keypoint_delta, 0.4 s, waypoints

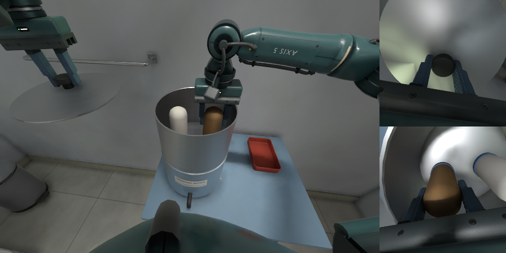R 69 273 323, 0 100 1, -100 0 9, 53. L -299 151 329, 1 100 0, -99 1 -13, 35. Base. Camera 1252, 0 68 74, 100 0 0

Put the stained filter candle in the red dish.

R501496500469500551527499446 L500499500535499504466500495 B500500500
